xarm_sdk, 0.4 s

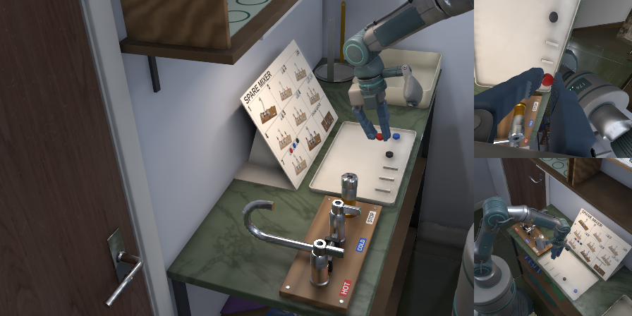R 466 19 146, -22 -14 -97, -83 -49 26, 18. Base. Camera -363 1015 924, 70 -45 -55, -58 -81 -8
arm.set_servo_cartesian([466.2, 18.7, 146.4, 164.9, -0.7, -59.2])
arm.set_gripper_position(170)
base.move(0.0, 0.0, 0.0)

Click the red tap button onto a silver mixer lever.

arm.set_servo_cartesian([417.5, 117.8, 152.2, 164.9, 0.0, -59.4])
arm.set_gripper_position(0)
base.move(-0.1, 0.0, 0.0)
